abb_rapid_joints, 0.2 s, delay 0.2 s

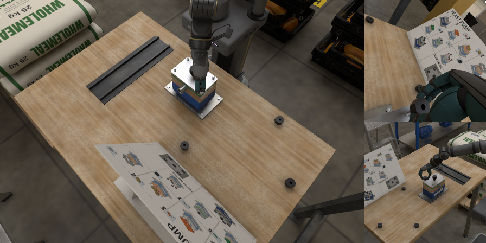R joints -17 18 18 90 -6 35 2, 490 301 1001, 0 3 -100, 82 57 1, 21, tips 13 22 105, 20 54 105, 6 57 105. Torso joints 487. Base. Camera 825 564 1603, -30 -32 -90, -70 72 -2
MoveAbsJ [-17.4,18.0,18.3,90.1,-5.7,35.1,2.2], vmax, fine, tool0;
g_MoveTo 21.4;
Set_thumb [12.7,21.7,104.6];
Set_index [20.4,54.4,105.3];
Set_middle [5.8,57.0,105.0];
Set_torso [487.1];
Set_base [0.0,0.0,0.0];

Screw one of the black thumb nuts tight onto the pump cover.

MoveAbsJ [-17.5,18.5,18.1,91.6,-5.9,33.1,2.3], vmax, fine, tool0;
g_MoveTo 6.3;
Set_thumb [13.6,35.0,100.7];
Set_index [18.8,46.3,102.8];
Set_middle [5.7,51.1,103.0];
Set_base [0.0,0.1,0.0];
